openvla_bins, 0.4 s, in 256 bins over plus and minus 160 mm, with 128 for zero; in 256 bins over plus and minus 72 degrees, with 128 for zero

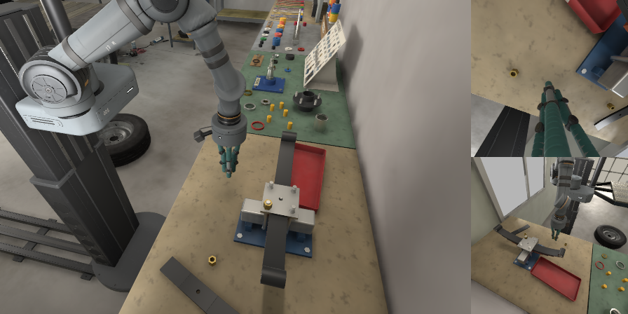R -22 43 823, -2 74 67, 87 34 -35, 18. Base. Camera 669, 2 -73 -68

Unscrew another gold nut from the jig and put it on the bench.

107 139 168 128 141 140 27 128 128 128
